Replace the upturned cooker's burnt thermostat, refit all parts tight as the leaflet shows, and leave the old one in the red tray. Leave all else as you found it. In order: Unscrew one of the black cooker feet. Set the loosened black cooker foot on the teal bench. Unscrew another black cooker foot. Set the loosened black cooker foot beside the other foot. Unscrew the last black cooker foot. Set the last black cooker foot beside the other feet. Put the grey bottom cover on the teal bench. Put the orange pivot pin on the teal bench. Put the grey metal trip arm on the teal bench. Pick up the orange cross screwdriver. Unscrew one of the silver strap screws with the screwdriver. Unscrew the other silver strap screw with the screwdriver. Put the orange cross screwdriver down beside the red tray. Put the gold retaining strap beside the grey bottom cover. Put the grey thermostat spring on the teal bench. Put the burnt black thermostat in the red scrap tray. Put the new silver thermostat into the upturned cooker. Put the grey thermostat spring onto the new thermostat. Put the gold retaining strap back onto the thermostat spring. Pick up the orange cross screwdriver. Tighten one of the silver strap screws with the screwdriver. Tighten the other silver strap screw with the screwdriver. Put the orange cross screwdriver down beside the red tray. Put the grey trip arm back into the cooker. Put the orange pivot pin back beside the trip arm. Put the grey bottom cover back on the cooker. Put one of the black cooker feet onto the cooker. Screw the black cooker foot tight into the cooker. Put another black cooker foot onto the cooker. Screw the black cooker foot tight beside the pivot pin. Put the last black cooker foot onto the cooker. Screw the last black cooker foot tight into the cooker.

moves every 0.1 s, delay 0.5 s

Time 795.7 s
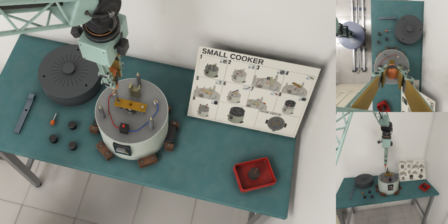C564 R459757400499600503536498593032e392611323

R499502499500540501500
R499502499500540500500
R499502500500541500500
R499502500500541500500
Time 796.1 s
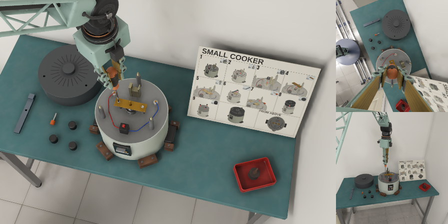C564 R459757400501600503574498567032e391611323

R499503500500540501500
R499503500500540501500
R499502500500541501500
R499502500500541500500
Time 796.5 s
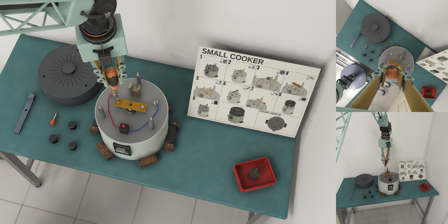C564 R458757400502600502599498514032e391610323

R499502500500540500500
R499502501500540500500
R500503501500540501500
R500503501500541500500
